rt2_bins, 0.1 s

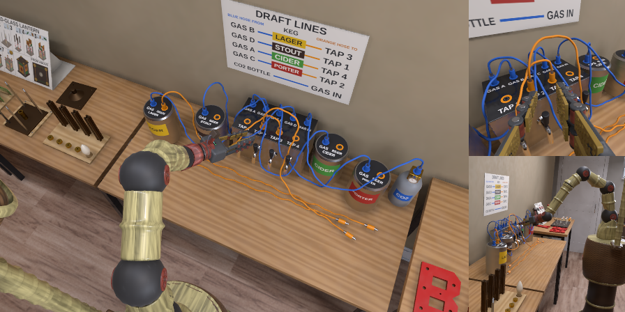R 728 59 1054, 79 -49 -37, -53 -85 0, 32. Base. Camera -8 -294 2242, 46 26 -85, 41 -91 -6

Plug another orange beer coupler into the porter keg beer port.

0 117 123 133 137 138 103 193 128 128 128
